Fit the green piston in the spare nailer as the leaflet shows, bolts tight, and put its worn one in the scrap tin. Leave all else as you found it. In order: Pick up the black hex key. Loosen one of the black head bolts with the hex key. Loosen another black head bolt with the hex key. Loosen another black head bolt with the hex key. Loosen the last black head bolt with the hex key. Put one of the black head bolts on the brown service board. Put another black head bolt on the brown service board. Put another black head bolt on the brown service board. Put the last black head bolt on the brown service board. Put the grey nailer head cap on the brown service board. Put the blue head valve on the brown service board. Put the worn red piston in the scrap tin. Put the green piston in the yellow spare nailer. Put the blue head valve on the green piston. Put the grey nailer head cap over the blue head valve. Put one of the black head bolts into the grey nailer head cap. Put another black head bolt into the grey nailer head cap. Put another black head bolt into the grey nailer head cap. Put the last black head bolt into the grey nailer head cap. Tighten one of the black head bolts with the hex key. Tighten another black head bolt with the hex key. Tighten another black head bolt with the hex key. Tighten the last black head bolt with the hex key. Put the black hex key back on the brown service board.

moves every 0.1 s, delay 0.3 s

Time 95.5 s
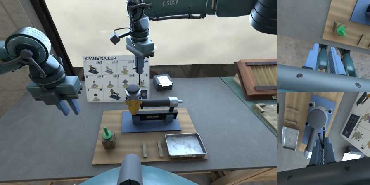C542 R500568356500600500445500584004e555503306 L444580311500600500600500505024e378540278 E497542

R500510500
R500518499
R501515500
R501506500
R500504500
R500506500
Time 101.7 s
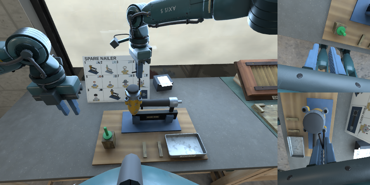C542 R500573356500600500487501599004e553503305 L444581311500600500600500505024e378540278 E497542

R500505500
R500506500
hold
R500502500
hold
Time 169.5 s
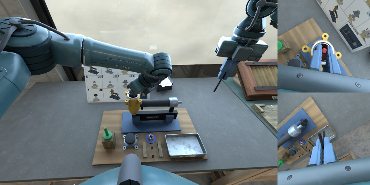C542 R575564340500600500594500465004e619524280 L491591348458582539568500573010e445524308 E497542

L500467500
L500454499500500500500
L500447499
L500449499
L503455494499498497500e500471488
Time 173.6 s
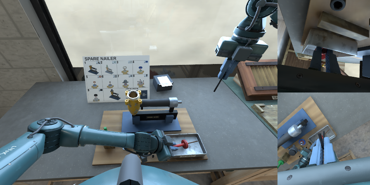C542 R575564340500600500594500465004e619524280 L542641308573566519476499597010e429585295 E497542

hold
hold
hold
hold
hold
hold
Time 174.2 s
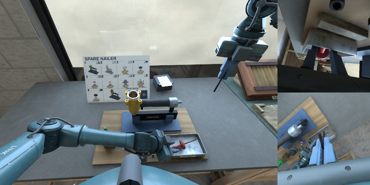C542 R575564340500600500594500465004e619524280 L541641308573566519476499597028e429585295 E497542

L495484499
L488468497500501501500
L477462498501507506500
L469465499503513512500
L462467501504518517500e486422525
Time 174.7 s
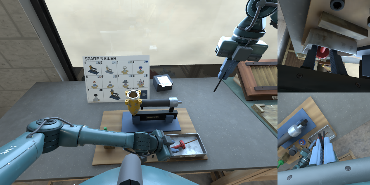C542 R575564340500600500594500465004e619524280 L540637308573566519476499597028e425581296 E497542

L457468502504521519500e490416518
L454468503505522520500e491421509
L453470503505522521500e490438499
L452474504505522521500e488454494
L450478505504521521500
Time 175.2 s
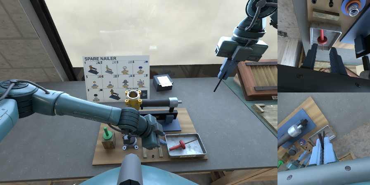C542 R575564340500600500594500465004e619524280 L523620308560580507501491600028e419551306 E497542

L447484506504519518500
L446490507503516515500
L444496509503515514500
L443500510503515515500e479488486
L443502510503514515500e480490486
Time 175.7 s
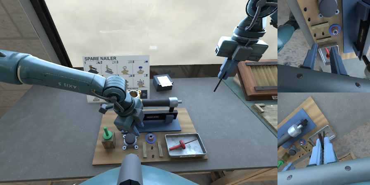C542 R575564340500600500594500465004e618524280 L496607311528596498542490590028e411528302 E497542

L447502509503513513500e481492486
L466502506502508508500
L488501503
hold
hold
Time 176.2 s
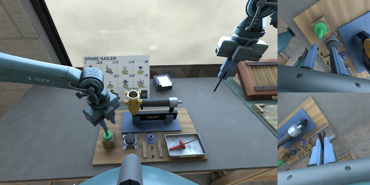C542 R575564340500600500594500465004e619524280 L467606315503600499566499575028e399523294 E497542

L500500500
hold
L500507499
L500519498
L500523498
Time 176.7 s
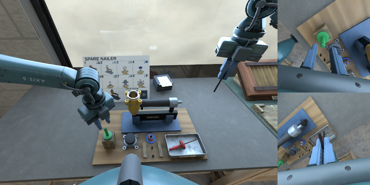C542 R575564340500600500594500465004e619524280 L464607316500600500568500574028e398522294 E497542

L500518499
L500511499
hold
hold
hold
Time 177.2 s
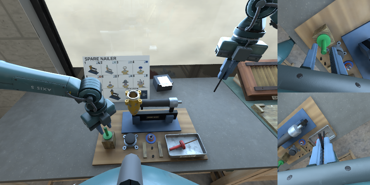C542 R575564340500600500594500465004e619524280 L464616315500600500568500574028e399527296 E497542

L500500501500500501492
hold
L500500500500500500492
L500500500500500500492
L500500500500500500493
L500500500500500500495
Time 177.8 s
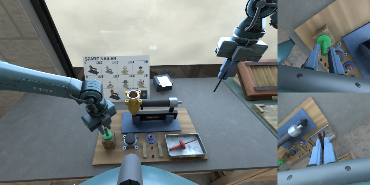C542 R575564340500600500594500465004e619524280 L464616315499600500568501573020e399527296 E497542

hold
hold
L500500500500500500496
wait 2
L500494500
L500486500
L500472500
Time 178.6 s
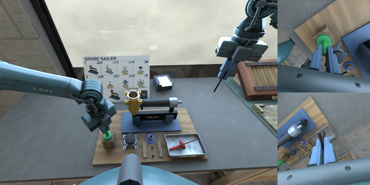C542 R575564340500600500594500465004e619524280 L464616315500600500568500573010e399527296 E497542

L500461499e495478490
L500455499e496476489
L501454500e496478489
L503454503e499480491
L506453506e503480493
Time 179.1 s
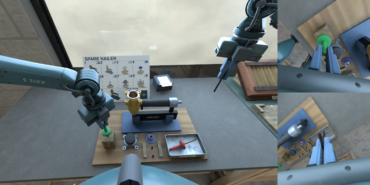C542 R575564340500600500594500465004e619524280 L464602315500600500568500574010e397519292 E497542

L510451510e508479496
L513450513e513480499
L515452516e516482501
L516456518e520484504
L520466522e525487508
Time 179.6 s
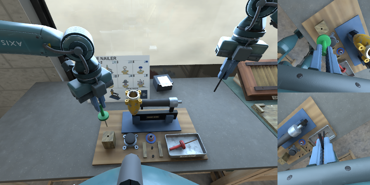C542 R575564340500600500594500465004e619524280 L466579318500600500568500574010e398510289 E497542

L525476527e531492512
L530488533e537499517
L533497537e542504519
L533503538e544508519
L530508535e542511516
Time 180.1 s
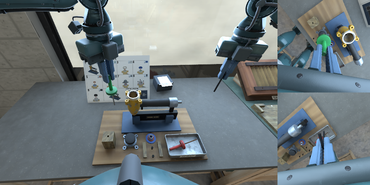C542 R575564340500600500594500465004e619524280 L478557331499600500568501574010e416502294 E497542

L520516523
L509523510
L501524503
L499521501
L500516500
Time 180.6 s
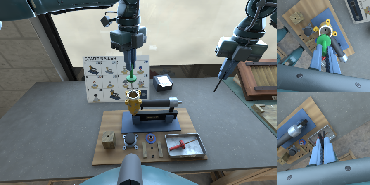C542 R575564340500600500594500465004e618524280 L492562347499600500568501574010e432508302 E497542

L500510501
hold
L500502500
hold
hold
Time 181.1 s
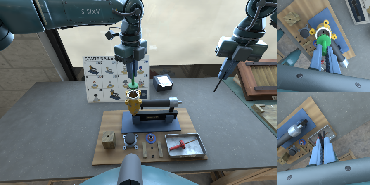C542 R575564340500600500594500465004e619524280 L492570347499600500568501574010e432511303 E497542

hold
L499503499500501499500
L499507499
L499511500
L500514500
L500516500
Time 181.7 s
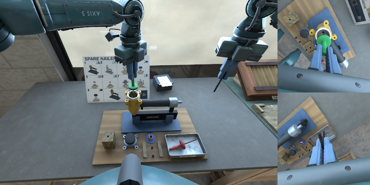C542 R575564340500600500594500465004e619524280 L492572347500600500568500573010e431512303 E497542

L500517500
L500516500
L500516500
L500516500
L500516500
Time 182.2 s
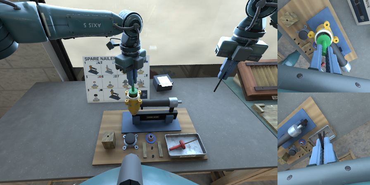C542 R575564340500600500594500465004e619524280 L492579347500600500568500573010e431515305 E497542

L500515500
L500515500e502505502
L500512501e502503501
L500508500e502502501
L500504500
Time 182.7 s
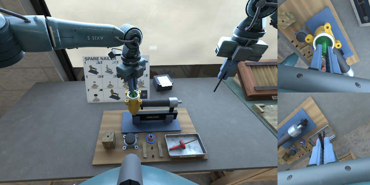C542 R575564340500600500594500465004e619524280 L492588347500600500568500573010e430519306 E497542

hold
L500500500
hold
L500500500500500500512
hold
hold
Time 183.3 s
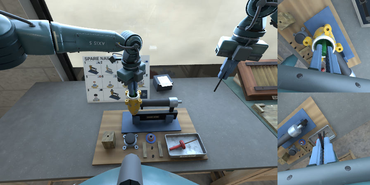C542 R575564340500600500594500465004e619524280 L492591347500600500568500573010e431520306 E497542

hold
hold
hold
L501483498
L503468496500501500508
L508473490500507500500
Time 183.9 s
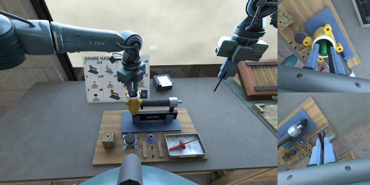C542 R575564340500600500594500465004e619524280 L492591347500600500568500573022e431520306 E497542

L513489484500515500510
L516498481500519500500
L518501480500519500509
L519501478500519500500
L518502478500519500508
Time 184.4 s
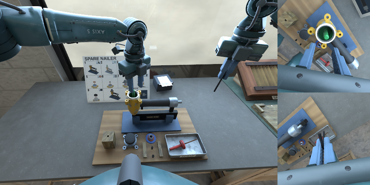C542 R575564340500600500594500465004e619524280 L497582341500600500581500559038e432515305 E497542

L517503480500519500500
L516505481500519500508
L515508483500518500500e510501501
L513511485500518500503
L512516486500515500500
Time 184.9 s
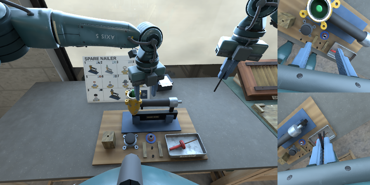C542 R575564340500600500594500465004e619524280 L506583331500600500595500530059e435515305 E497542

L512523487500510500500
L509534490
L506543493500501500500
L503550497
L501553500
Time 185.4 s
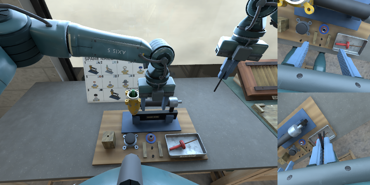C542 R575564340500600500594500465004e619524280 L513594323500600500600500504065e442521307 E497542

L499555501
L500553500500500500500e509527502
L500548500
L500541501
L500529501
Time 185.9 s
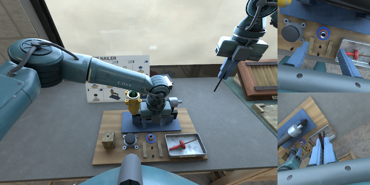C542 R575564340500600500594500465004e619524280 L514623322500600500600500504065e447536309 E497542

L500517500
L500508500
L500504500
L500501500
hold
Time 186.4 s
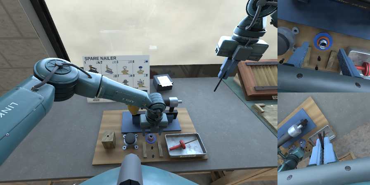C542 R575564340500600500594500465004e619524280 L514636322500600500600500504065e449544309 E497542

hold
L499513500
L499525500
L499525499
L499517500
L500508500
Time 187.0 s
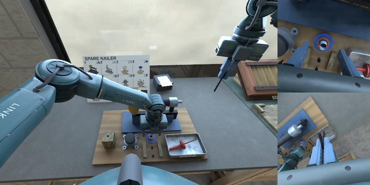C542 R575564340500600500594500465004e619524280 L514641322500600500600500504065e450548309 E497542

hold
hold
L500500500500500500496
hold
L500500500500500500496
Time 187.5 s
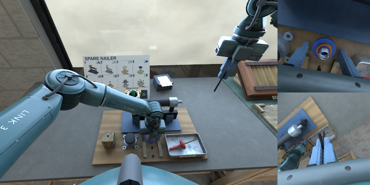C542 R575564340500600500594500465004e619524280 L514647321500600500600500504065e451551308 E497542

hold
L500500500500500500496
hold
L500500500500500500496
hold
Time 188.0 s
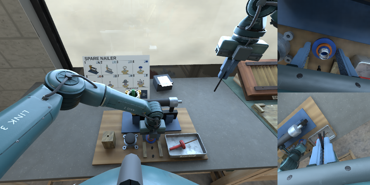C542 R575564340500600500594500465004e619524280 L514647321500600500600500504057e451551308 E497542

L500500500500500500496
hold
L500500500500500500496
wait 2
L500493500
L500484501
L499470501
L498459501
